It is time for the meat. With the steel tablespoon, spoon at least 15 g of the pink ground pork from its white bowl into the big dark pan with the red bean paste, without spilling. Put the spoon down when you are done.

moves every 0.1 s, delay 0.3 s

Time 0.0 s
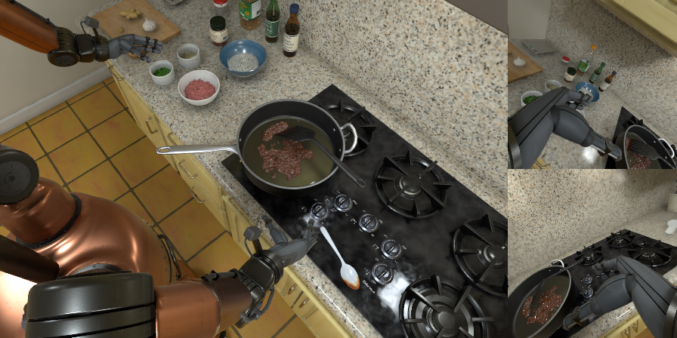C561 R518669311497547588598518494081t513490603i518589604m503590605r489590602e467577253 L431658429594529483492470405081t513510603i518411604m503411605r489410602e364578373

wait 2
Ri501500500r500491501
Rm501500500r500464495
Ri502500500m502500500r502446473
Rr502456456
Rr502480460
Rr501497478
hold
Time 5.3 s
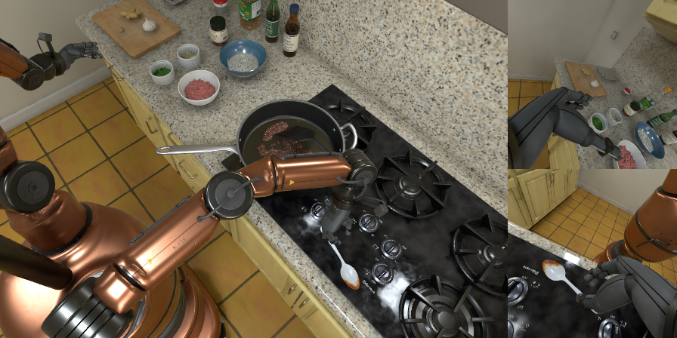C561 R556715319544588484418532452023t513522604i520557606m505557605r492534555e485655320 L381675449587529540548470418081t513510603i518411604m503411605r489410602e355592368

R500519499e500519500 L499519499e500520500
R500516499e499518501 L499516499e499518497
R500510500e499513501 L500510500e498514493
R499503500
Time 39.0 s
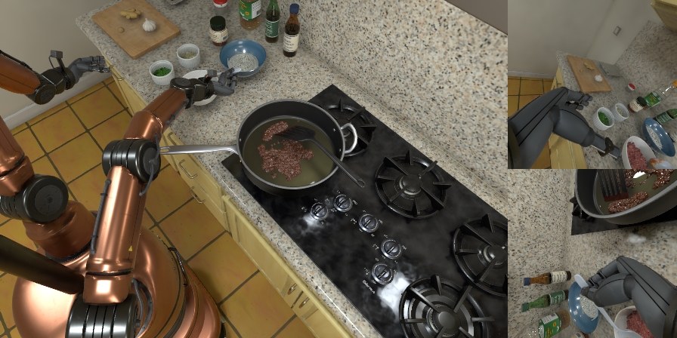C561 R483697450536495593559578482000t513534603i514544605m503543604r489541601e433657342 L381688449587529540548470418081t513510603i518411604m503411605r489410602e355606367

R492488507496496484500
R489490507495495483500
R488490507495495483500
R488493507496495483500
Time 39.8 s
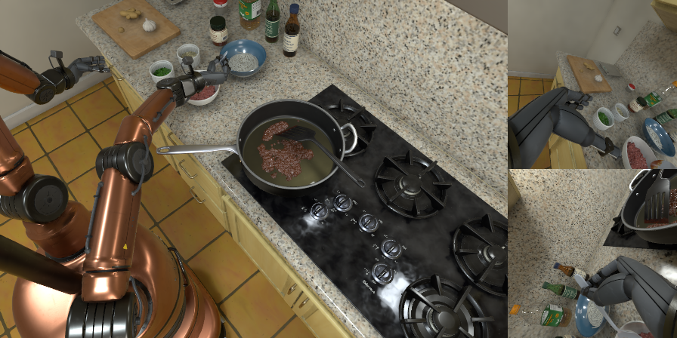C561 R474688456520494598591538484000t513534604i514544605m503543604r490542601e427664344 L381688449587529540548470418081t513510603i518411604m503411605r489410602e355606367

R498516501500500501500
R505519499502502508500t501521491r501497499
R509520498503503513500
R511520497503503515500i494487493
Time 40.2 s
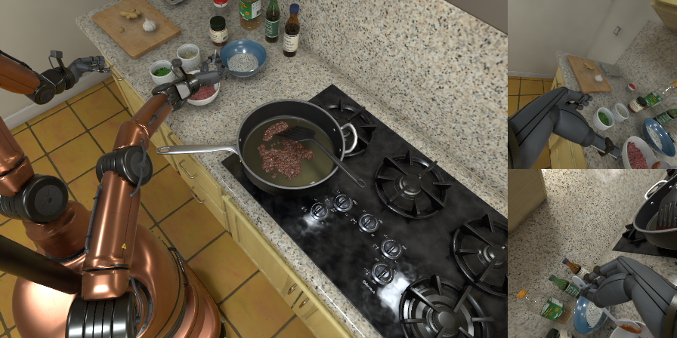C561 R468691458515496599596523486000t513532604i523541605m503543604r489543602e424670344 L381688449587529540548470418081t513510603i518411604m503411605r489410602e355606367

R512521496503504517500
R511520496504504517500
R510519496504504517500t502520491i499488494
R508519495504503518500
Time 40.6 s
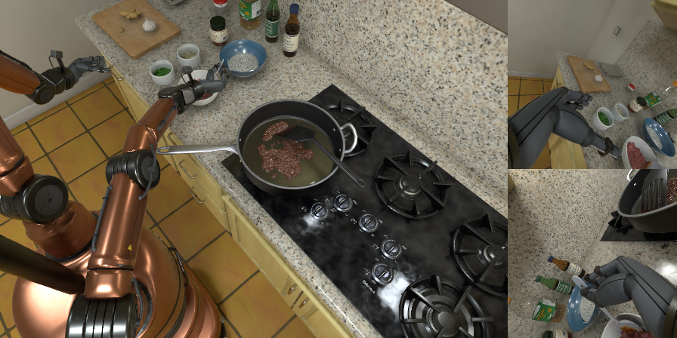C561 R473700457521495598589543484000t513533604i519542605m503543604r490543602e428674345 L381688449587529540548470418081t513510603i518411604m503411605r489410602e355606367

R507520495504503518500
R505520495504504517500i501489495
R503519495504505517500
R500518496504505517500e503503500
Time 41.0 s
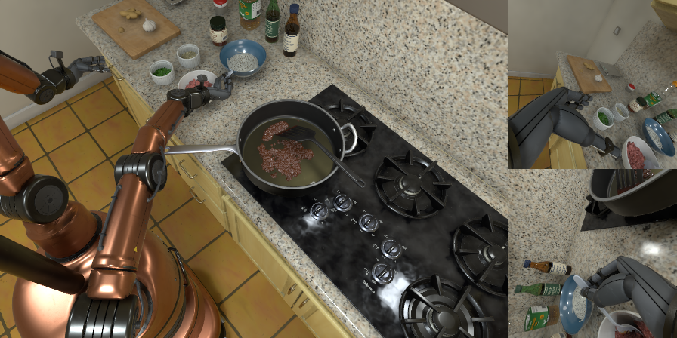C561 R478708455528495596573566483000t512533604i515543605m503543604r490542602e432675344 L381688449587529540548470418081t513510603i518411604m503411605r489410602e355606367

R499518496503504517500e502502500
R497515498502503515500e505503500
R496512499502502513500
R496508501502502512500
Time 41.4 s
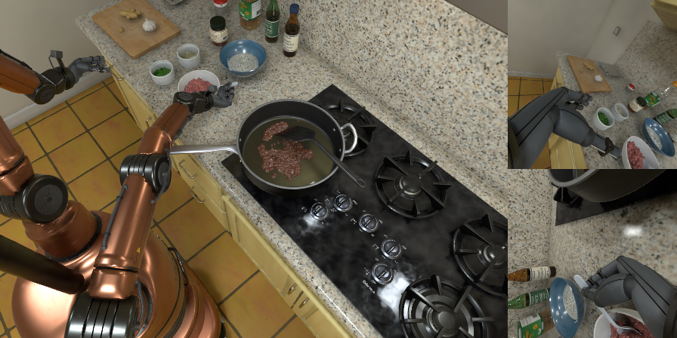C561 R479717453535497593552584483000t512534603i515543605m503543604r490542602e435676344 L381688449587529540548470418081t513510603i518411604m503411605r489410602e355606367

R497508500501501511500
R499507500501501511500
R500506499502501512500i502487494r499500500
R501505496502502513500
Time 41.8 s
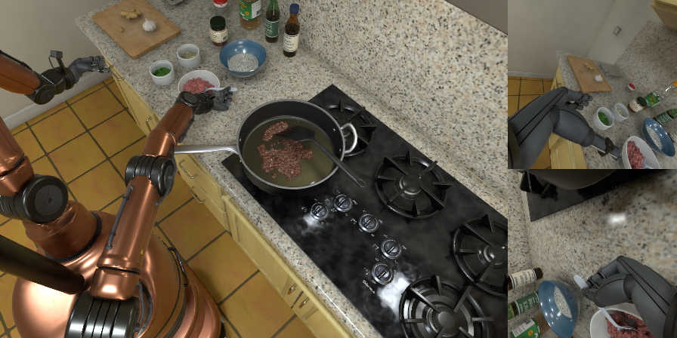C561 R478722453539501592534593484000t512533604i515543605m503543604r490542601e437677344 L381688449587529540548470418081t513510603i518411604m503411605r489410602e355606367

R500504493503504512500m501496498r500499500
R500503489504508511500
R499501485504510511500
R498499482504511511500
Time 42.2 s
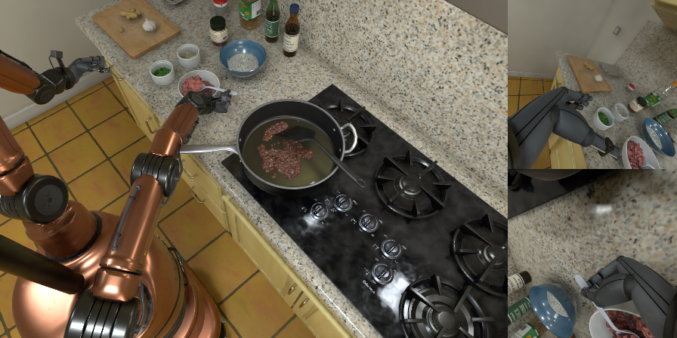C561 R478725452541506591515598487000t512533603i514543605m503543604r489542601e441675344 L381688449587529540548470418081t513510603i518411604m503411605r489410602e355606367

R497496482504512510500r501497499
R496492484504512509500
R496488486504511509500
R496486487503509509500
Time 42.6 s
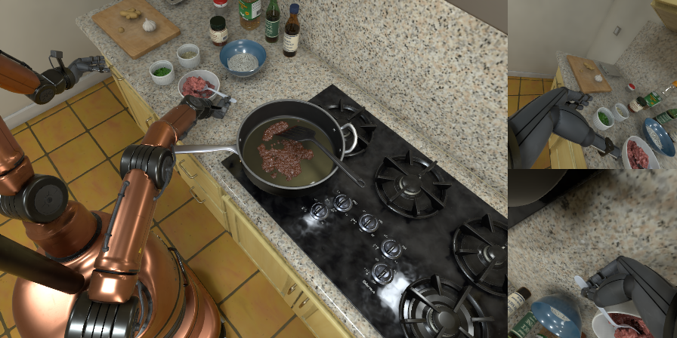C561 R478726445553508584497600492000t512533603i514543605m504543604r489543602e439665343 L381688449587529540548470418081t513510603i518411604m503411605r489410602e355606367

R495485489503508508500
R495487493502506506500
R497491495501504504500r500495497
R499495497
